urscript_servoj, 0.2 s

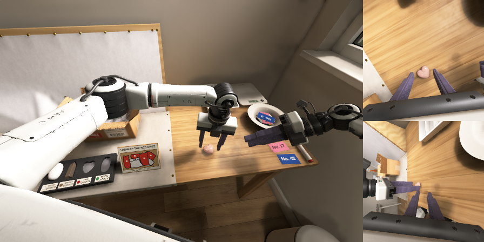R joints 74 51 -89 76 -45 66 1, 499 -161 89, -9 76 -64, 8 -64 -77, 26. L joints 78 7 -91 76 -101 85 74, 474 -16 37, 0 0 -100, 7 -100 0, 64. Torso joints 306. Base. Head 15 48. Camera 146 20 532, 65 17 -74, 26 -97 0
servoj([1.2844, 0.8843, -1.5559, 1.3265, -0.7855, 1.1579, 0.0206]) # right
rq_move(203) # right
servoj([1.3632, 0.1184, -1.5840, 1.3329, -1.7629, 1.4857, 1.2898]) # left
rq_move(128) # left
set_torso([0.306])
set_base([0.000, 0.000, 0.0000])
set_head([0.2611, 0.8366])

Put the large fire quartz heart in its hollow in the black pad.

servoj([1.3426, 0.1155, -1.5967, 1.3196, -1.7785, 1.4624, 1.2798]) # left
rq_move(136) # left
set_base([0.000, 0.000, 0.0005])
